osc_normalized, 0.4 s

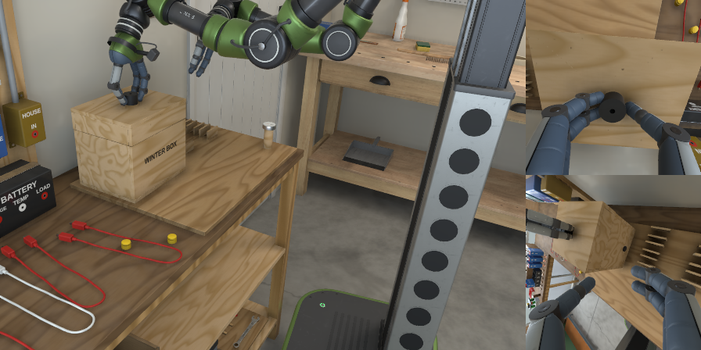R 594 -33 266, 19 59 -78, 25 -80 -55, 50, tips 0 -34 145, 12 33 147, -12 33 146. L 671 184 232, -1 -2 -100, 18 98 -2, 27, tips 0 23 144, 12 -21 146, -12 -20 146. Base. Camera 70 1191 642, 22 -86 -47, -96 -28 7

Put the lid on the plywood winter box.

[-0.423, -0.243, -0.302, -0.338, 0.329, -0.335, 0.19, 0.000, 0.000, 0.000, 0.000, 0.000, 0.000, 0.000, 0.000, 0.000, -0.001, 0.007, 0.205, 0.000, 0.000, 0.000, 0.35, 0.000, 0.053, 0.008, 0.000, -0.050, 0.002, 0.000, -0.050, 0.008, 0.000, 0.000, 0.000]
